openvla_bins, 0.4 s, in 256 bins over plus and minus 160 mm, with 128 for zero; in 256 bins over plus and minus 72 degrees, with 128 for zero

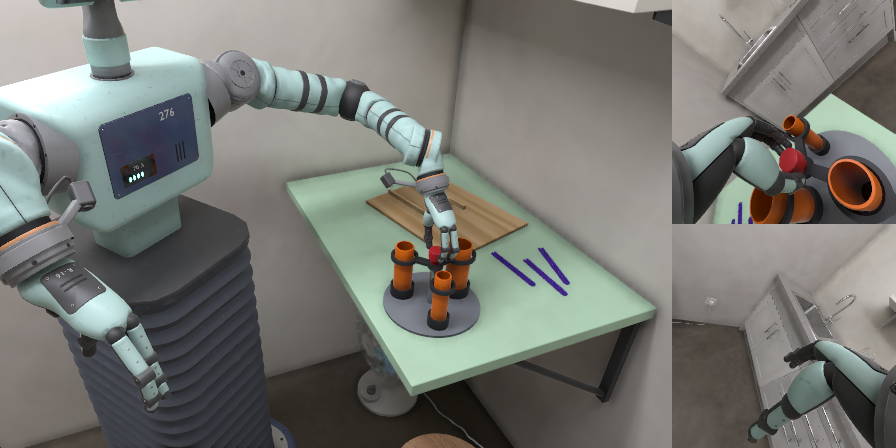R -197 134 470, 1 84 54, 84 29 -47, 81, tips 13 -10 103, 18 89 104, 3 90 105. L 198 52 1005, 0 85 53, -44 -48 76, 34, tips 13 -16 104, 20 -63 105, 5 -63 105. Base. Camera 721, -1 -84 -54

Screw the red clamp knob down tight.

128 128 128 128 128 128 255 128 128 128 128 128 128 128 128 128 128 128 128 129 63 88 108 128 128 128 128 128 128 128 128 128 128 128 128
